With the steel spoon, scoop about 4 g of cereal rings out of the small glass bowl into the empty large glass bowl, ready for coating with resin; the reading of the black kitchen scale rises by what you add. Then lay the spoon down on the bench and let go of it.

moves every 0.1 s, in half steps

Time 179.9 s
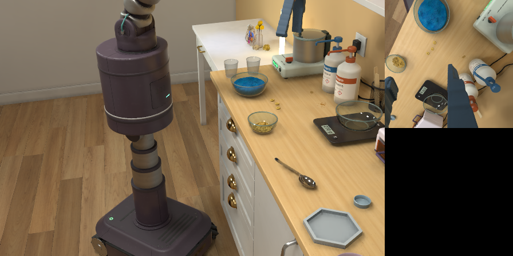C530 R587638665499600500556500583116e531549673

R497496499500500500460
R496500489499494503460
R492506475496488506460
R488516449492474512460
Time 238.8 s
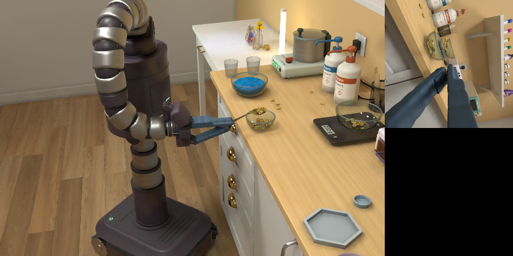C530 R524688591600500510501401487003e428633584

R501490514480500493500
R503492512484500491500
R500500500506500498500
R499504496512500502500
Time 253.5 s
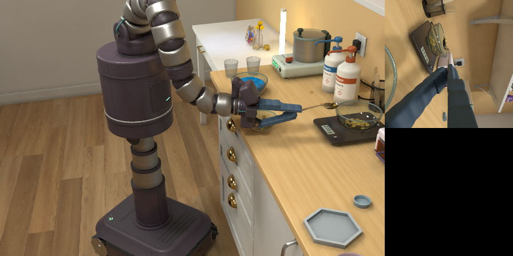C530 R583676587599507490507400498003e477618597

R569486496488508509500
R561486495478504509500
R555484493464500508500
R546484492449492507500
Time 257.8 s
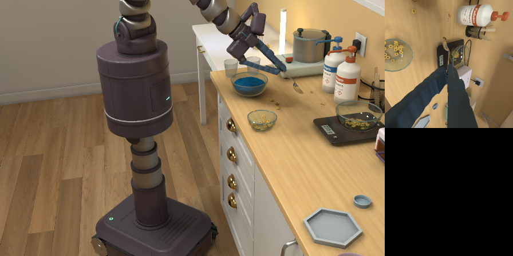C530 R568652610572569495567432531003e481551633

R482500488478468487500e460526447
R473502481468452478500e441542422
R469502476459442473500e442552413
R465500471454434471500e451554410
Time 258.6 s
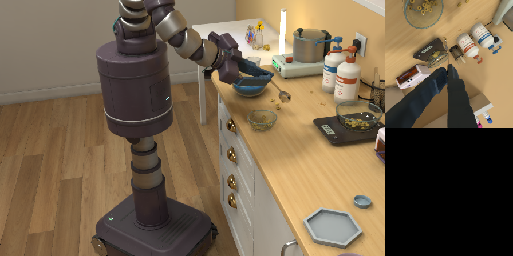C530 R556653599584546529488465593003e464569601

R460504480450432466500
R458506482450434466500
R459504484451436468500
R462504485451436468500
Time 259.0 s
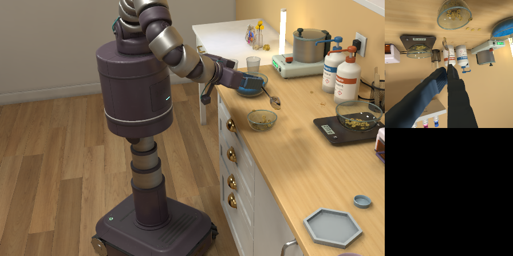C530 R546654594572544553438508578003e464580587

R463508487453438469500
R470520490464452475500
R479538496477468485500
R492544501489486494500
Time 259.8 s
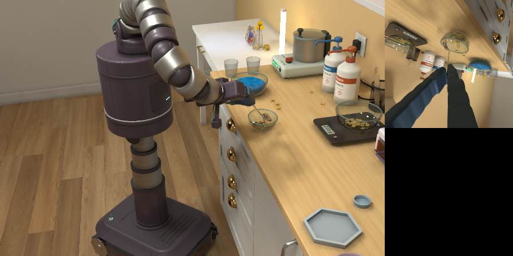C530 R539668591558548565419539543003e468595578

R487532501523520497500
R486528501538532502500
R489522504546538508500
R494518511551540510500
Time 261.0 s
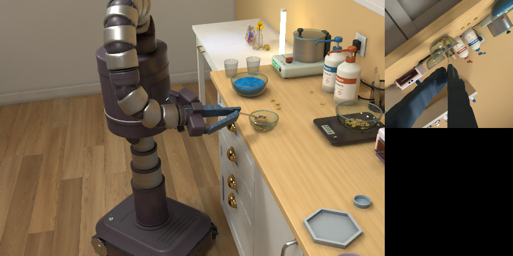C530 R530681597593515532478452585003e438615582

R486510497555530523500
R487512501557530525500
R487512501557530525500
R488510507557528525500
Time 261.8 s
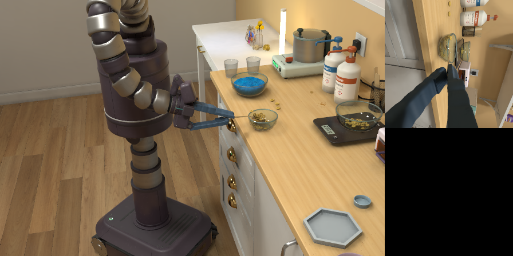C530 R525687597594532508531406513003e427608592

R493514499546514497500
R497516493531506481500
R503516490519502467500
R504506488507502465500
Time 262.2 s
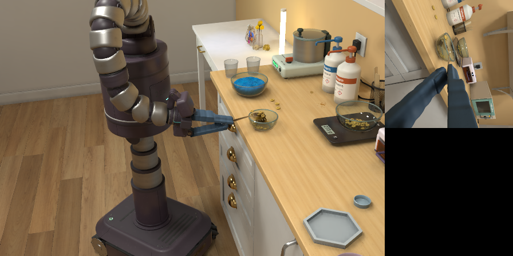C530 R525690595598517512519403486003e428622586

R506492489499504470500
R507484491496504478500
R507484495496502484500
R503490497496502491500
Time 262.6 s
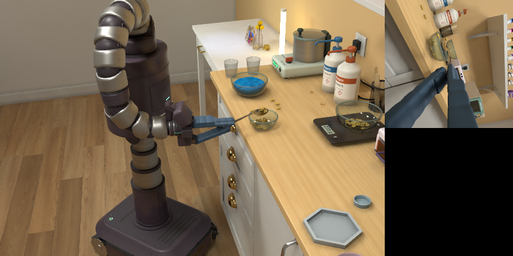C530 R526689593599501511502401487003e429634585

R501492497
hold
hold
hold
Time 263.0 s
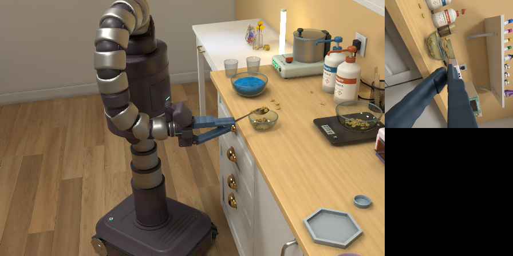C530 R526688592599499510500401488003e429634585

hold
R505494502
R513492501
R524490501498502501500
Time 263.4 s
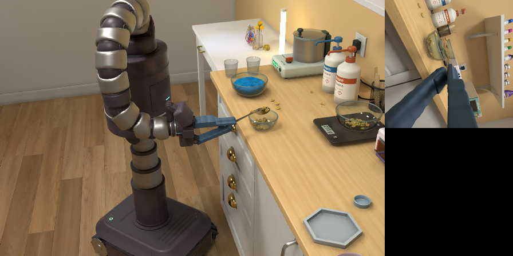C530 R528688592599499510500401488003e430634585

R532486500496504501500e532486498
R545482499496506501500e541480501
R553480498496506501500e547482505
R558480499496506501500
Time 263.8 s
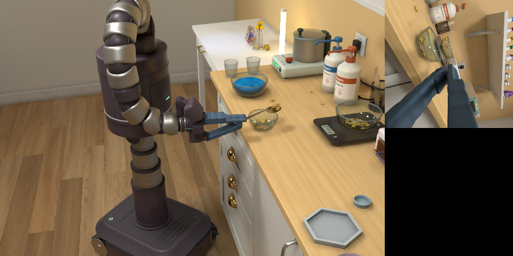C530 R538685591600501507501400491003e439630585

R559480496497506503500
R559478498497506503500
R561478497494508502500
R561476497494508502500
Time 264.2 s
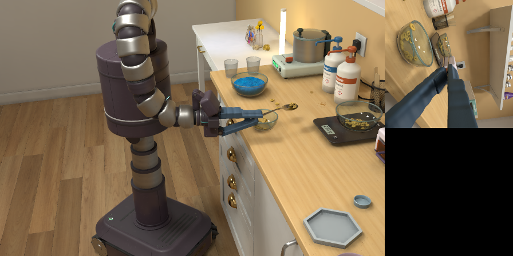C530 R551681590600503502503400494003e450625588

R561478497496508501500
R564482498497508503500
R564486498495508504500
R566486498495508504500
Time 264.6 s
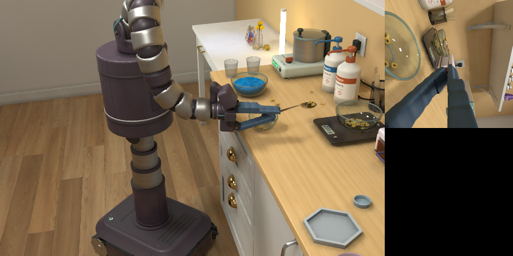C530 R565678588600505496505400496003e462620592

R568486499496510506500
R570488498496512506500e568480529
R570490498496510506500e570482530
R570492498496508506500e568484531
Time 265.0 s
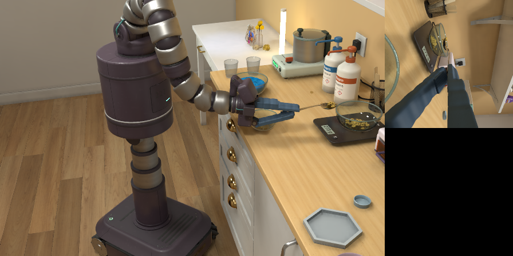C530 R581676587599509490509400499003e477616597

R567490495490508506500e565484532
R562488495477504507500e559484530
R557484492464498508500
R548482492449492507500
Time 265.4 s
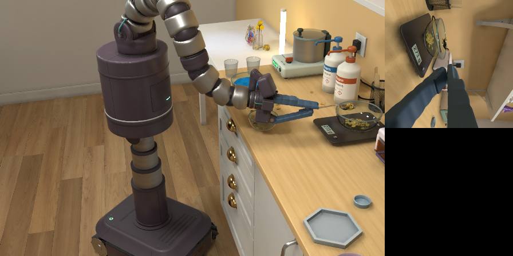C530 R595674586599512488514402515003e490613603

R541478490436486508500
R533476496428478507500
R528476500422472503500
R523476499420468500500
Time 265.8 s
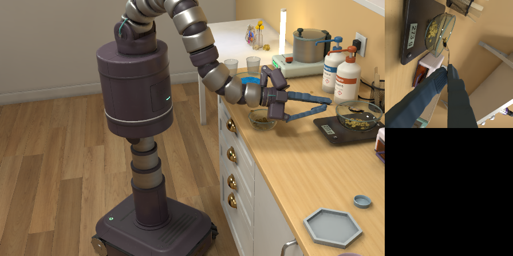C530 R604669584599513497511424564003e496610602

R519480503419466498500
R512478504421462495500
R509478505424458494500
R507482506424456494500
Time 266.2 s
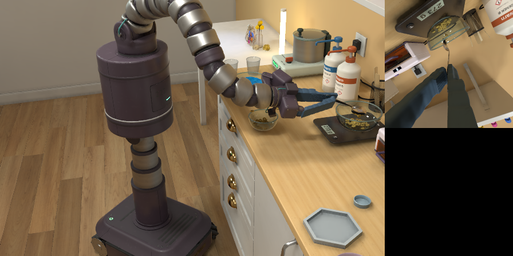C530 R607665585597516520485473595003e500611596

R508482510428458492500
R507482512434460492500
R506484509444464494500
R504480509465478499500e512488487
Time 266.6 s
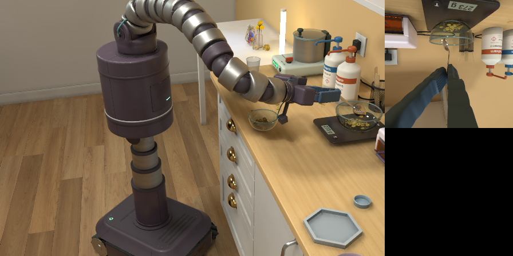C530 R609662587588527539455521587003e504612592

R504470505484494502500
R496462506506512510500
R491460510526526517500
R477460513539536521500
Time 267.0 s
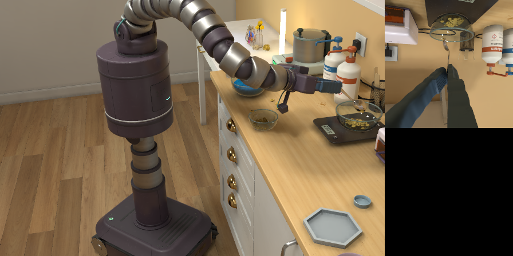C530 R609655588589531533461515591003e502599595

R471464518545540525500
R461472526547540526500
R449482529550540528500
R442490532550542528500
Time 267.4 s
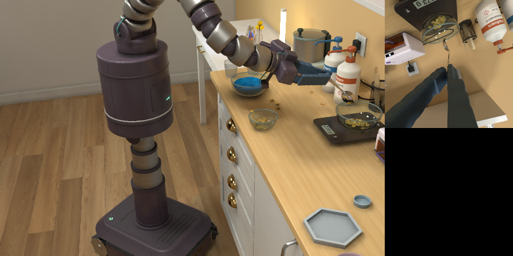C530 R601650593592537515493477597003e494580605

R429494537556548532500
R416498544561552534500
R410502544562554536500
R412504539561554534500
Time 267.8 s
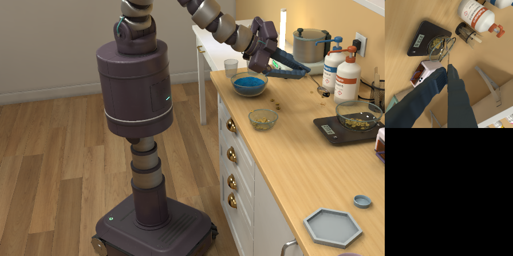C530 R584650603585552500536442573003e480565618

R424504530553548531500
R439502520542538524500
R457506515529526519500
R470504510518518512500
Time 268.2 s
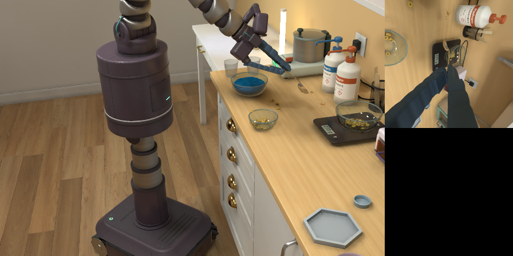C530 R571651609574567496564432537003e481552631

R484502504509508505500
hold
hold
hold
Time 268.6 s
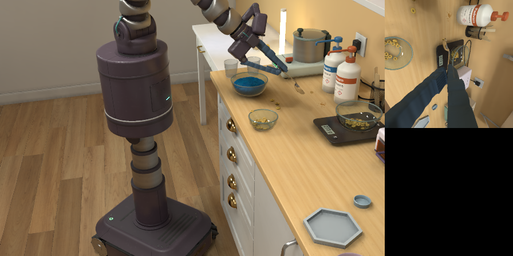C530 R569652609572569496567432532003e482551633

hold
hold
R491496495491486493500
R482498488478470487500
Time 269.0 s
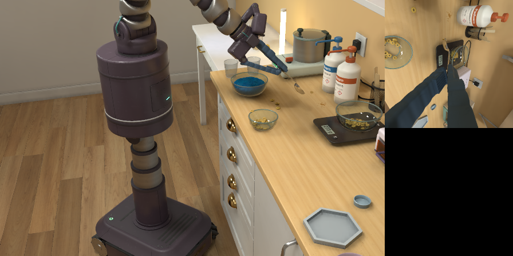C530 R569652609573568496564433537003e480552631

R472500479466450479500
R468500474457436474500e449548415
R464500469452430472500
R464502474451430470500
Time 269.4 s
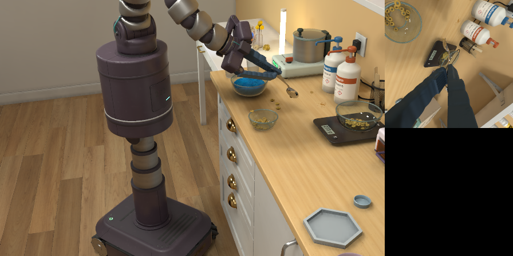C530 R562652603582556512528443577003e469561614

R463498476451432468500
R460500480451432468500
R460500481451432468500
R461504483449432469500
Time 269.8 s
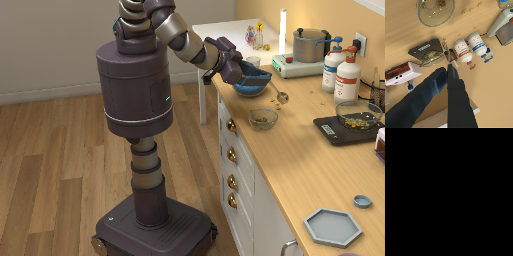C530 R554653598580547537471476593003e465571597

R461502483451432468500
R460502486451434470500
R458506487452434472500
R461508490455438473500
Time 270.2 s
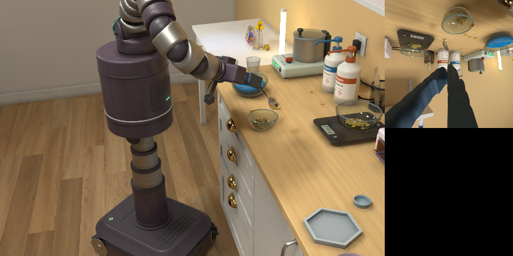C530 R545654594565549557428519567003e467579586

R474528495468456480500
R486542501482474488500
R494548502
R499542503497498499500
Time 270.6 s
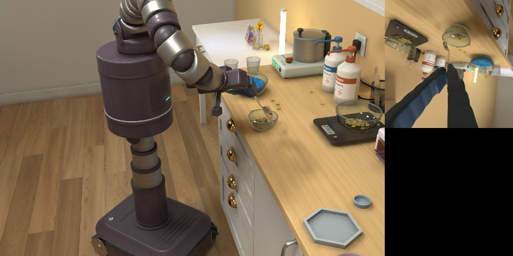C530 R541662593557552564418535545003e470587582

R499532503
R498528501501504502500
R492524501507514506500
R486520501515524511500
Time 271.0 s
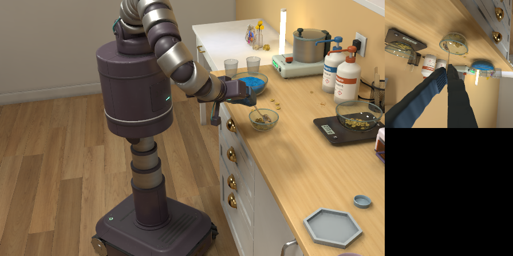C530 R540670592559551562420533549003e469592581

R480510504526536516500
R478504500534546521500
R475498503540548520500
R474500506540548519500
